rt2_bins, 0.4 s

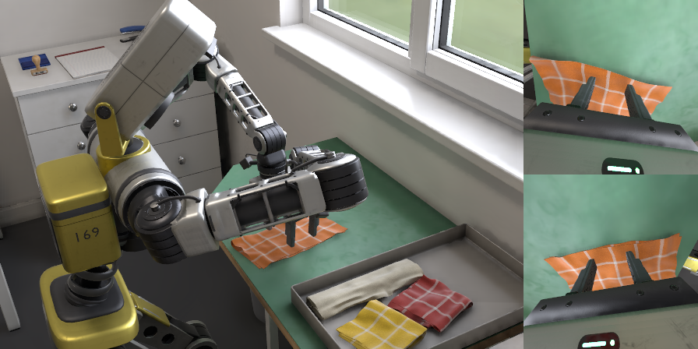R 397 -54 31, -2 10 -99, -99 -17 0, 54. L 380 31 31, 2 -10 -99, 99 17 0, 54. Base. Camera -151 -1078 875, 35 79 -50, 90 -43 -5

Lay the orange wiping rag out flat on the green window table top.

0 128 128 121 128 128 130 130 128 128 122 128 128 130 130 128 128 128
